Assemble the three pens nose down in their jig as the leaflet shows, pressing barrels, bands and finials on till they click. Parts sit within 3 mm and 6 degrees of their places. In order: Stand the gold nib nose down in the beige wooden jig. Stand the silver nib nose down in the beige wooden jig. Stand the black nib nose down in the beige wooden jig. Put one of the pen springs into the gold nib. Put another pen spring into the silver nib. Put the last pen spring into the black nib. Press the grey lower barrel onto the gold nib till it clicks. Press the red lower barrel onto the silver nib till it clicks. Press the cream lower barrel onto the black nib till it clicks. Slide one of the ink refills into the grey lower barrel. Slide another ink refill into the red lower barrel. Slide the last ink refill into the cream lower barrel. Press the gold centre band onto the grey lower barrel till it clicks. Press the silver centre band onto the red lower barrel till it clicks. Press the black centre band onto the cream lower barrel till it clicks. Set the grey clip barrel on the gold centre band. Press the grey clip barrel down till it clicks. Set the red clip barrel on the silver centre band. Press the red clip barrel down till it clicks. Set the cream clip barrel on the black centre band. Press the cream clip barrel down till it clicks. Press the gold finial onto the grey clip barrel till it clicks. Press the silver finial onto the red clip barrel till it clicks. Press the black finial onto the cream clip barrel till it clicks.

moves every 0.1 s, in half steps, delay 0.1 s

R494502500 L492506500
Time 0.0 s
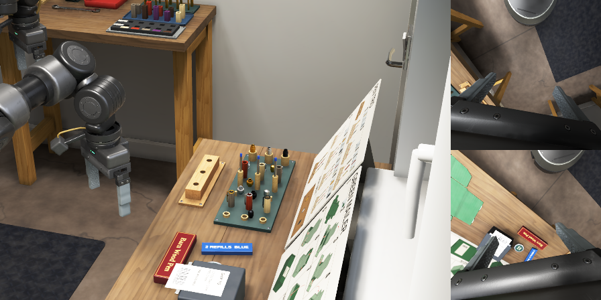C530 R444702541500600500440501580110e396636497 L383685648500600501441499580110e313632632

R496498501 L493504504e533514470
R496488504e516498501 L494496503e531504472
R496474504e516484501 L493480501e531490472
R494460503e516472501 L492466500e536480470
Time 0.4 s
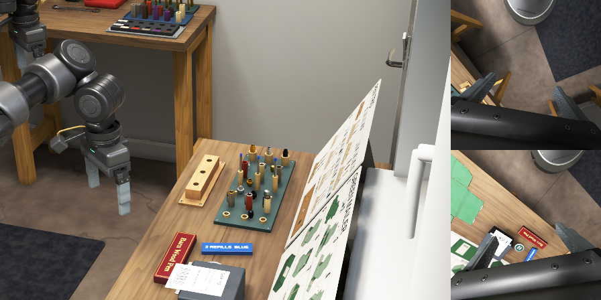C530 R444700542500600500440500580110e396633498 L384682648499600501440499580110e312629632

R494450500e514464503 L492454500e537474466
R494444500e511460506 L492450500e531468466
R496446501e511460506 L493452501e530468468
R494450503e514462503 L491454503e530470470
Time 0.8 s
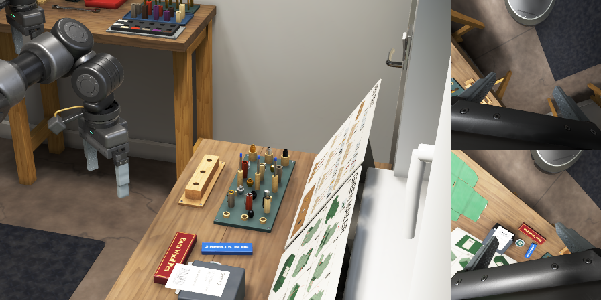C530 R444687541500600500440500580110e395623498 L383670648500600501440499580110e312619631

R494454503e517466500 L493458501e538474471
R494454503e517464500 L494458500e538474471
R494454503e517464503 L494458500e538474471
R494454503e517464503 L493456501e537472469
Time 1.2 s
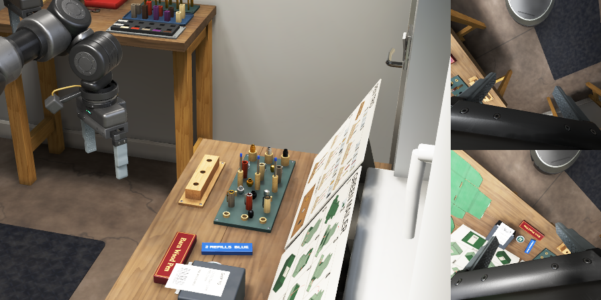C530 R444677542500600500440500580110e395613498 L384660648500600501440499580110e312609631

R493454501e517464503 L491458503e538474471
R493454501e517464500 L491458503e540474469
R494456503e518466502 L492460500e543476469
R494464503e523472497 L493468499e544480473
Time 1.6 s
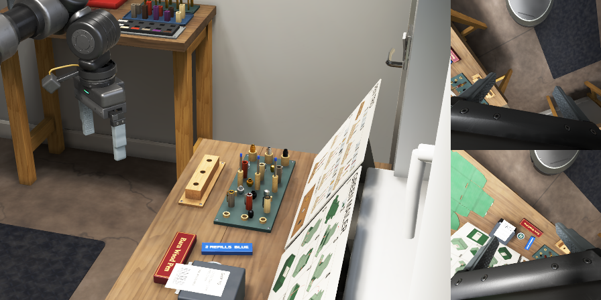C530 R444669542500600500440500580110e395603498 L383651648500600501440499580110e312599631

R496476501e523482497 L494482500e543490475
L493496501
hold
hold
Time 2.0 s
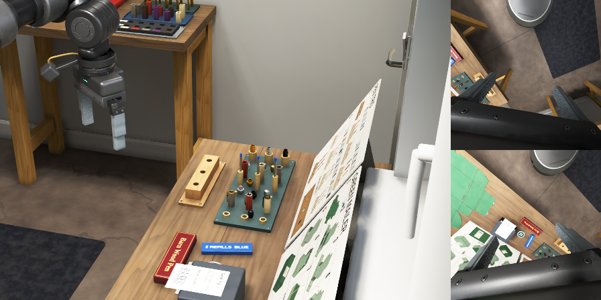C530 R444666541500600500440500580110e396599497 L384648648499600501441499580110e312594633

L493506501499498499500
hold
hold
B502500497
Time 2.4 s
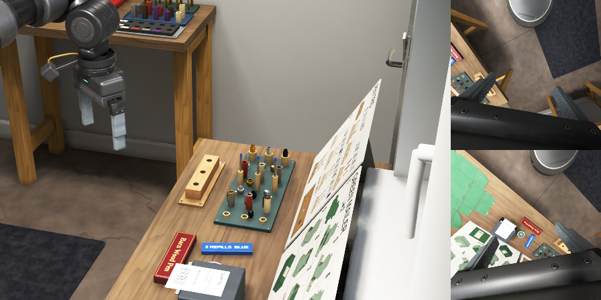C530 R444666541500600500440500580110e396599497 L384648648500600501440499580110e312595633

B507500490
B516500478
L496508499e523510469 B524499466
R500506500 B531499455
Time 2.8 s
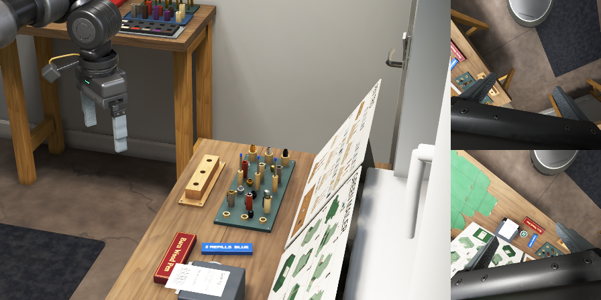C530 R447665536501600500444501583110e397599494 L394648646500600501445499584110e320594635

R496504499 B538498447
R496500496 L496502496 B544498439
B548497432
B552496425
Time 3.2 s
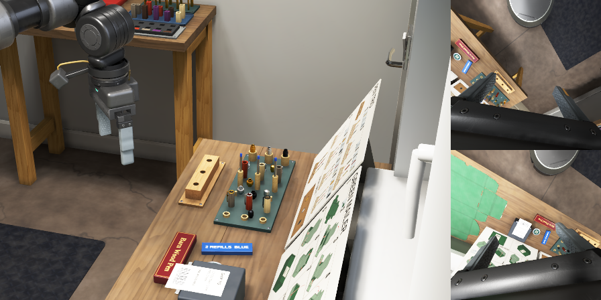C530 R456665516501600499463501593110e399600483 L427648635500600500463500593110e349594634

R509512477 L511504475503502500500 B555496422
L500500494 B557496423
B557496423
B554496424
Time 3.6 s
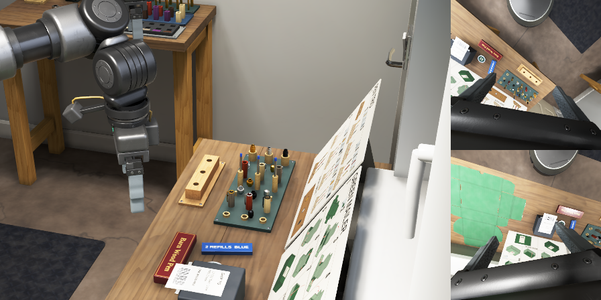C530 R463665489500600500486500599110e399601471 L463648611501600501487500599110e386594628

B552496428
B548496434
L496502493 B543497440
B537497449
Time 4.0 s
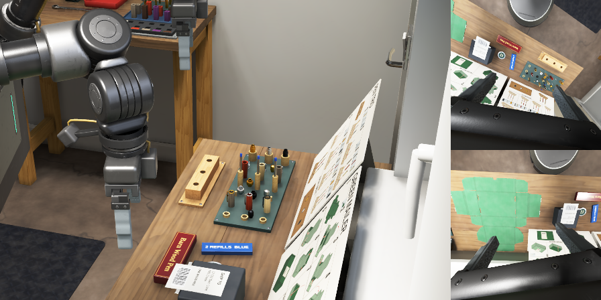C530 R464666464500600500506500600110e397601461 L488648584501600501507499600110e417594617

B531498459
R493496510 B524498469
R497500506 B516499480
L497502503 B506499491
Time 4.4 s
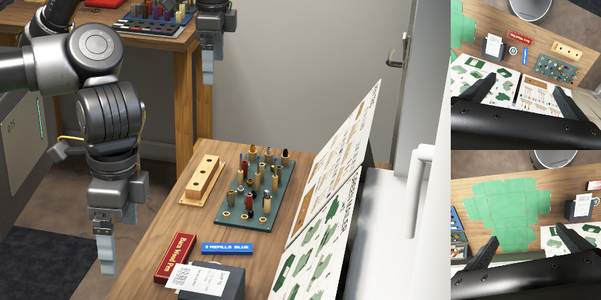C530 R461665456500600500514500599110e397601456 L495648574501600500515499599110e432595609

R508500503 L504502504e520522472
L511506506e514518477
Le507508487
hold
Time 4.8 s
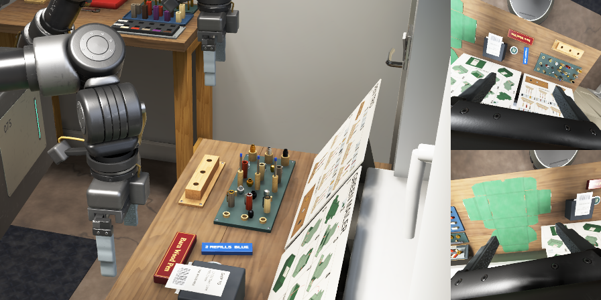C530 R463666456500600500514500599110e400601457 L497649574501600500515500599110e435598606

R493498499
hold
L499498501
hold
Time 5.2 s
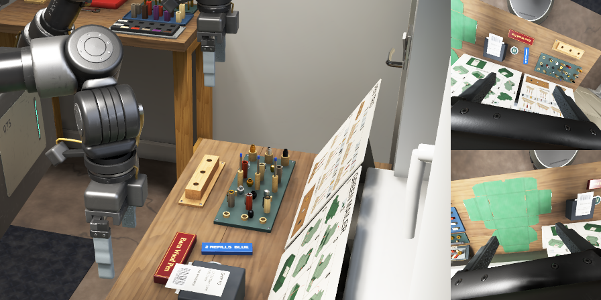C530 R462666456500600500514500599110e399601457 L495648574501600500515500599110e435598605

hold
hold
L499510516 B500500500
L501522535500502500500
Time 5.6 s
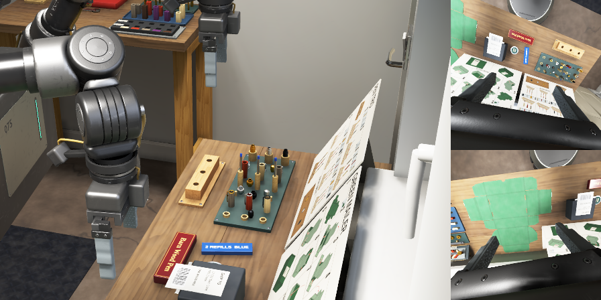C530 R462666456500600500514500599110e399601457 L496649574501600500515499599110e435597607

L505540562
L507552581
L507558589500504500500
L505560591e533506622
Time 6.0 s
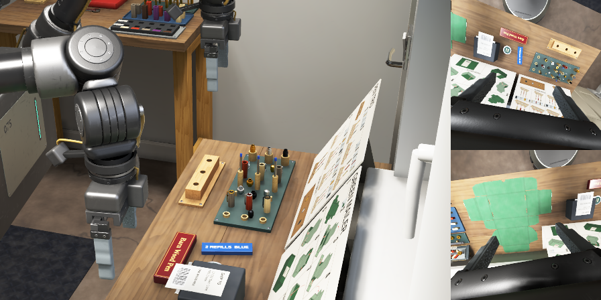C530 R462666456500600500514500599110e399601457 L497659588501600500517500599110e443596627

L504562592500504500500e526512615
L504562589e521518606
L507562592500504500500e518522598
L507562592e514524591
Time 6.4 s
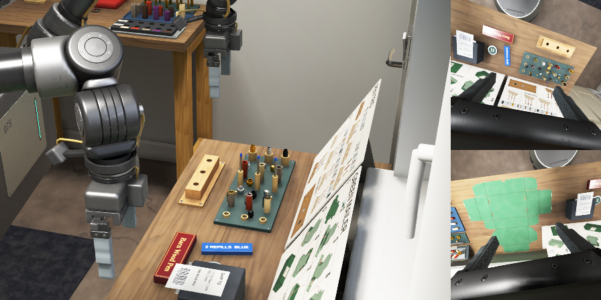C530 R462666456500600500514500599110e399601457 L498671607501600500519500598110e448600649

L505564593e511528585
L505564593501502501500e509530581
L507562592500504503500e514540582
L505562591500504500500e514546582
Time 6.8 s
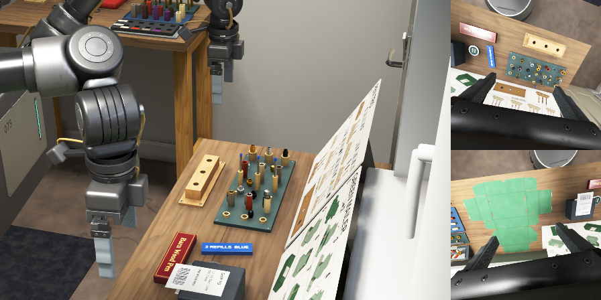C530 R462666456500600500514500599110e399601457 L500686628500600500522500598110e450606667

L505562591500504500500
L507562592
L505560588500502500500
L504554581500502500500
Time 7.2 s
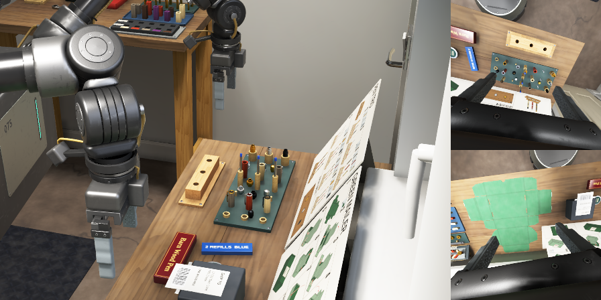C530 R462666456500600500514500599110e399601457 L501698646500600500524500597110e451615682

L504542564
L504530544501502501500
L501516521
L500504506
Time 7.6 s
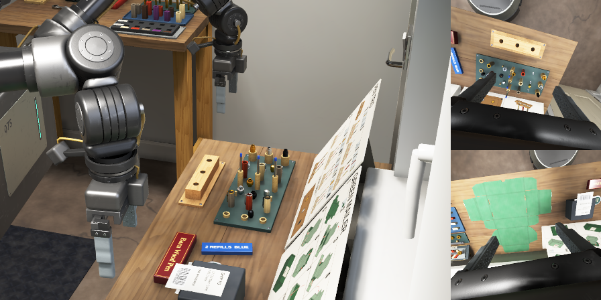C530 R462666456500600500514500599110e399601457 L502704654499600500525500597110e451620688

hold
hold
hold
L508512509500500500493
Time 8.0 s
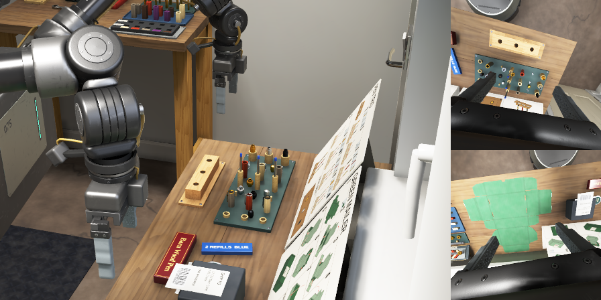C530 R462666456500600500514500599110e399601457 L502704654500600500525500597110e451620688

L517526517500500500478
L530546530e523544517
L537562540499500499462e528556520
L544574547e530560516
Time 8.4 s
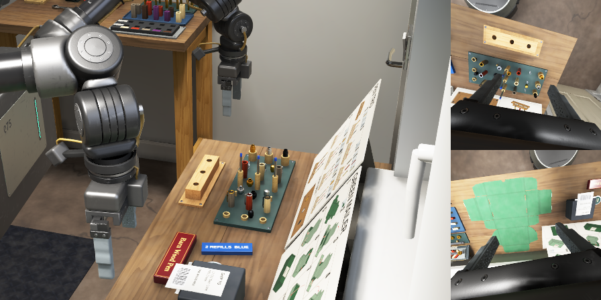C530 R462666456500600500514500599110e399601457 L508714660500600500525500597067e455627690

L545576548501502499464e531562511
L542574545e531562509
L537574540501500499474e527560507
L532574533e524560507
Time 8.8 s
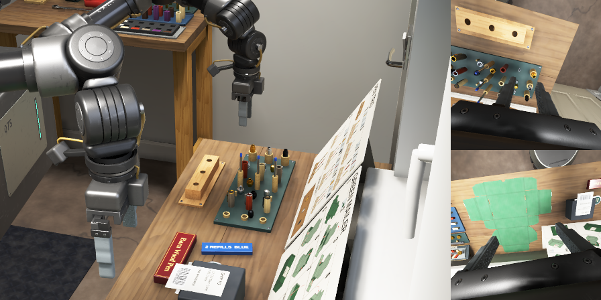C530 R462666456500600500514500599110e399601457 L515727668500600500526500597025e461639692

L527572527e521562507
L517558517e514546506
L507542510e508530503
L501520501
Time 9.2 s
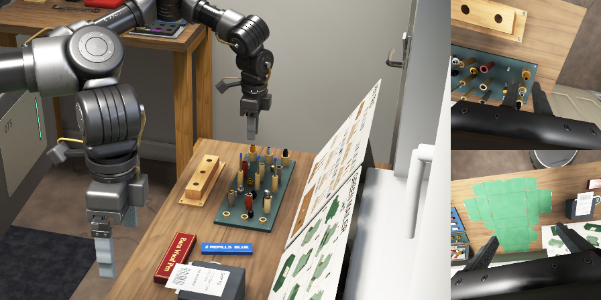C530 R462666456500600500514500599110e399601457 L519740672500600500525500597025e465649693

hold
hold
hold
hold
L503516500499502501500
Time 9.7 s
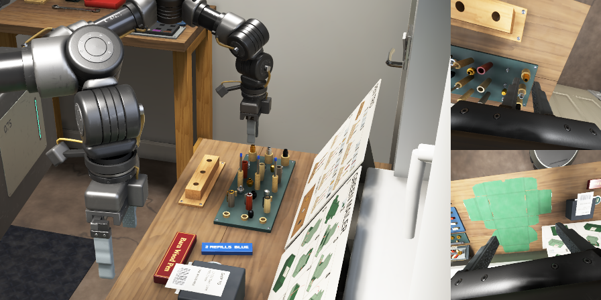C530 R462666456500600500514500599110e399601457 L519740672500600500525500597025e465650693

L503530500
L501540501e508536503
L500536500e504534507
L499524501
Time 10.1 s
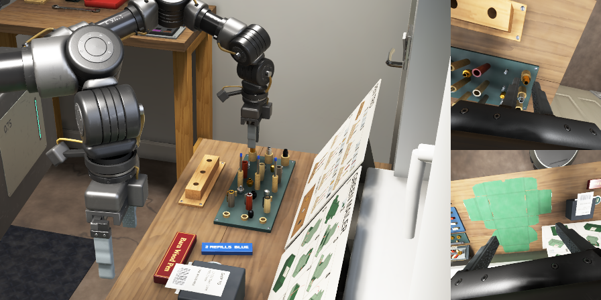C530 R462666456500600500514500599110e399601457 L519746672499600500526500597025e466655693

L500510500
hold
hold
L500500500500500500475
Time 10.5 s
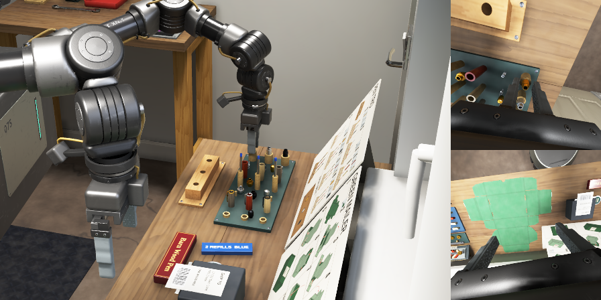C530 R462666456500600500514500599110e399601457 L519748672500600500526500597025e466656693

hold
hold
hold
hold
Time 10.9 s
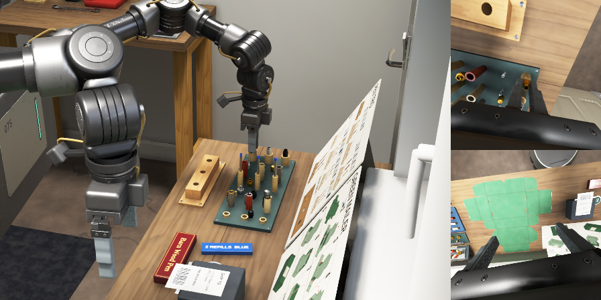C530 R462666456500600500514500599110e399601457 L519748672500600500526500597013e466656693

hold
L500496500
L500482500
L500462500
L496442499
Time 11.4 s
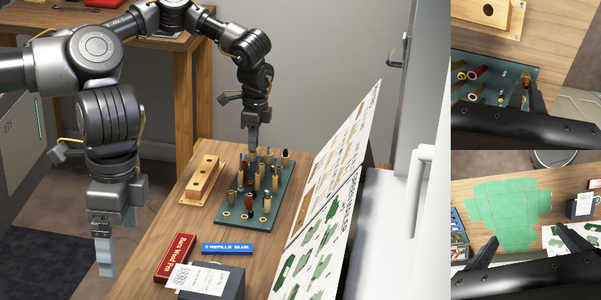C530 R462666456500600500514500599110e399601457 L519744672500600500526500597013e466654693

L489432494
L460440483
L429458469
L407478463e456482544
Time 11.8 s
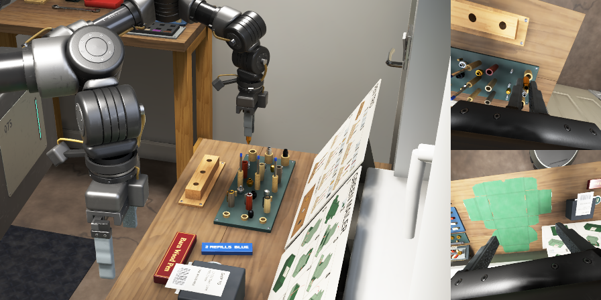C530 R462666456500600500514500599110e399601457 L510733668500600500526500597013e460649698

L401494460
L404510460499500501500
L417522464
L445532476
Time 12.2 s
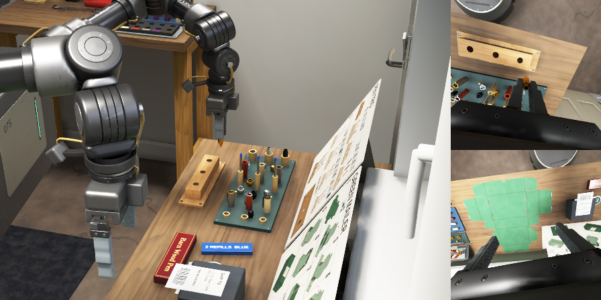C530 R462666456500600500514500599110e399601457 L494734661501600500526500596013e454649705

L473536487
L493524496
L499510499
hold
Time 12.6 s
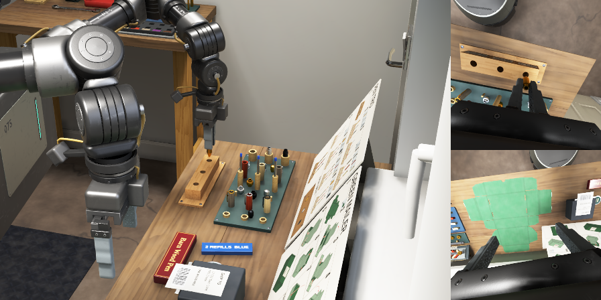C530 R462666456500600500514500599110e399601457 L490739660500600499526501597013e454651705

hold
hold
L500514500
L500528500501500499500
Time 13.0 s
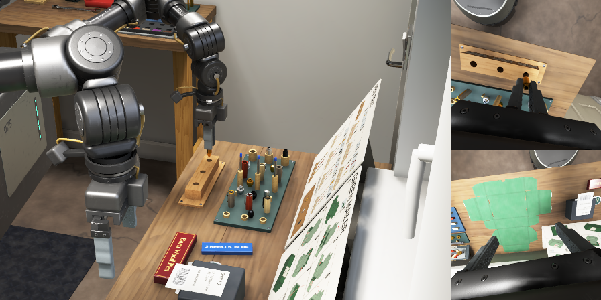C530 R462666456500600500514500599110e399601457 L490740660500600499526501597013e455652705

L500538500
L500538500
L500532500499500499500
L500522500
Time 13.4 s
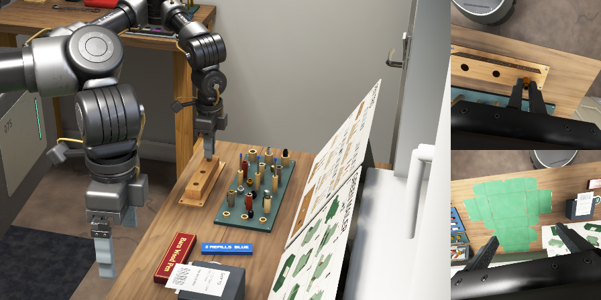C530 R462666456500600500514500599110e399601457 L490747660500600500526500597013e456656705

L500512500e501500499
hold
hold
hold
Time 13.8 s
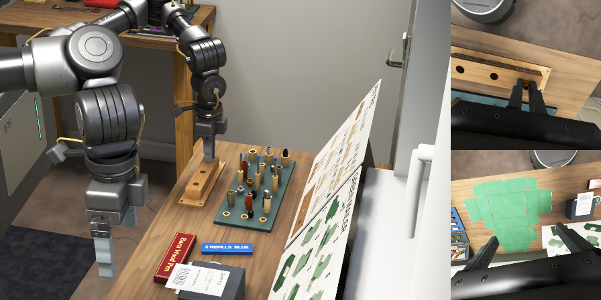C530 R462666456500600500514500599110e399601457 L490749660501600500526500597013e456656705

hold
L500498500500500500510
hold
hold
hold
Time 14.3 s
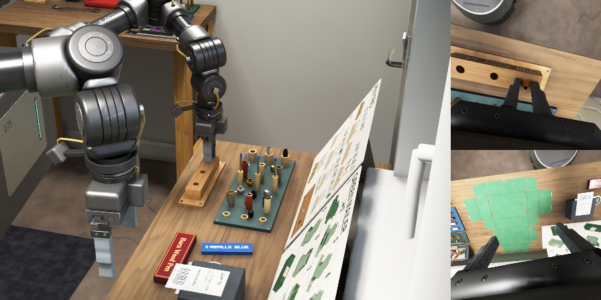C530 R462666456500600500514500599110e399601457 L490749660501600500526500597023e456656705

L499492501
L499474501
L514458503
L540448509
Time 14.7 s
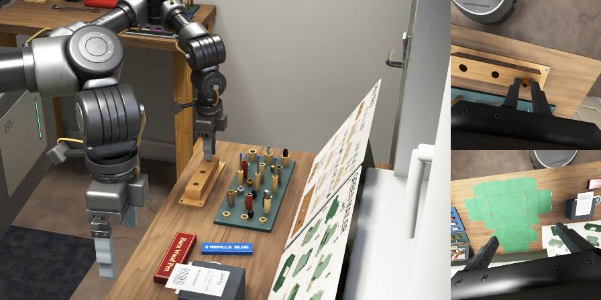C530 R462666456500600500514500599110e399601457 L492743660501600500526500597023e455654705

L569456516
L592472522
L603488525501500501500e540490452
L602498526e546494444
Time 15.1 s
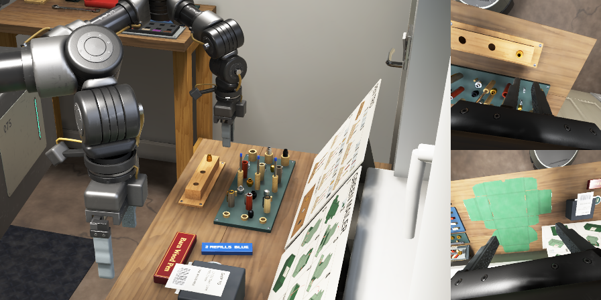C530 R462666456500600500514500599110e399601457 L507738664500600499526501597023e460651699

L600502525e547502439
L592506522e547508437
L575510519
L554512514
